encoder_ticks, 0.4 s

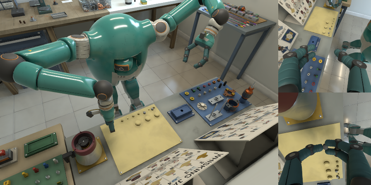R joints 125 81 -100 124 -80 73 72, 430 -221 62, -1 0 -100, -99 12 1, 3, tips 0 -12 129, 12 9 131, -12 8 130. L joints 77 125 -39 127 -29 59 -143, 378 242 237, 16 -62 -76, -97 -26 1, 50, tips 0 34 146, 12 -33 147, -12 -33 147. Torso joints 387. Base. Camera 849 -295 709, -61 32 -72, 46 89 1
3473,2967,915,3453,1140,2880,2872,3,0,-12,129,12,9,131,-12,8,130,2919,3468,1605,3488,1722,2716,425,50,0,34,146,12,-33,147,-12,-33,147,387,0,0,2048

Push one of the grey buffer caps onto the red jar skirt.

3537,3016,934,3319,1225,2989,2851,0,0,-11,129,12,8,130,-12,7,129,2916,3466,1604,3489,1720,2714,425,50,0,35,145,12,-33,146,-12,-33,146,388,0,0,2048
